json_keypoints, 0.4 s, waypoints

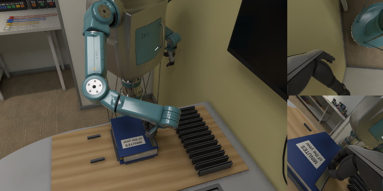R 375 -291 840, 0 1 -100, -90 43 1, 20, tips 16 29 124, 24 64 125, 6 63 125. L 15 318 785, -80 14 -59, -60 -29 75, 96, tips 15 12 123, 21 -106 124, 4 -106 125. Base. Camera 728 -795 1592, -47 59 -66, 77 63 2
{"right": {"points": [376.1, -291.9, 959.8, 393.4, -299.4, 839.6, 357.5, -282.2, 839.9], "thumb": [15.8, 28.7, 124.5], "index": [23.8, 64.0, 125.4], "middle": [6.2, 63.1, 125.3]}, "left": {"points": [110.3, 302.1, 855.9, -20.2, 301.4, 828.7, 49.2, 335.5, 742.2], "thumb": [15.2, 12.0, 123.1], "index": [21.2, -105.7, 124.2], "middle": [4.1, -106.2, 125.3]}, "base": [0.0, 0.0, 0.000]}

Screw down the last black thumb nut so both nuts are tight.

{"right": {"points": [375.2, -291.6, 959.3, 383.1, -298.8, 839.3, 368.3, -283.7, 839.3], "thumb": [17.4, 54.5, 115.0], "index": [22.1, 53.2, 121.5], "middle": [5.3, 51.6, 119.9]}, "left": {"points": [110.3, 302.1, 856.1, -20.1, 301.3, 828.6, 49.4, 335.5, 742.3]}}
